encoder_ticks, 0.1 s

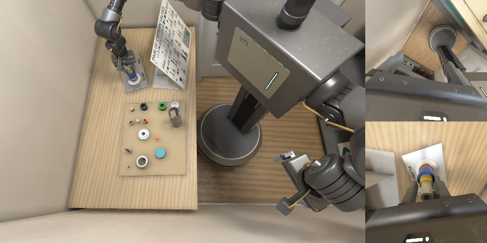R joints 93 71 -122 99 -61 -4 50, 407 -536 114, 0 0 -100, 92 -39 0, 44. L joints -11 139 38 140 -58 48 160, 304 317 471, -11 0 -99, -23 -97 3, 110. Torso joints 818. Base. Camera 530 178 1045, -17 -29 -94, -79 62 -5
3103,2860,664,3179,1353,2004,2616,44,1924,3626,2476,3641,1392,2591,3874,110,818,0,0,2048

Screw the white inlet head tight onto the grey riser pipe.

3119,2868,670,3190,1332,2006,2620,43,1925,3625,2476,3642,1391,2591,3874,110,818,0,0,2048
